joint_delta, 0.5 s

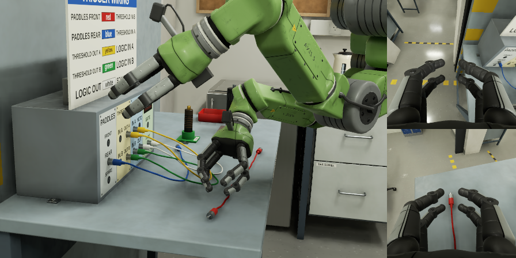R joints -41 -31 65 71 52 -75 72, 382 218 947, 17 76 -63, 97 -22 0, 26, tips 18 -21 146, 18 21 147, -18 21 147, -18 -21 146. L joints 52 -27 95 63 76 -113 91, 493 470 1164, 79 -1 -62, 0 -100 1, 26, tips 18 21 147, 18 -21 147, -18 -21 147, -18 21 147. Torso joints 738. Base. Camera 238 1187 1300, 20 -95 -23, -98 -21 3

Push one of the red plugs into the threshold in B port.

R489522474477484534484499t500500500i500500500m500500500r500500500 L500500500500500500500499i500500500m500500500r500500500 B500500500
